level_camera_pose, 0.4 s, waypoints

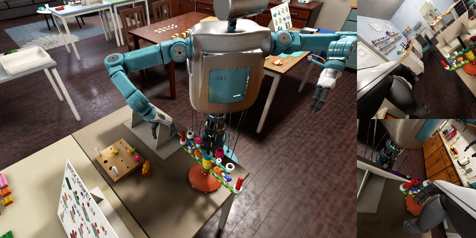R -93 656 613, -10 99 -13, 98 12 18, 53, tips 15 12 125, 21 81 126, 4 81 125. L 507 483 599, -14 97 -22, 49 26 83, 59, tips 15 -10 125, 22 -84 126, 4 -84 126. Base. Camera 1628, -2 67 74, 100 3 0
R477664403490599487598512518053t500500500i500500500m500500500 L627621400486597478549526583059t500500500i500500500m500500500 B500500500

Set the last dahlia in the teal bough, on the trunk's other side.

R444687408498600498600502500053 L627621400487597478549526583060
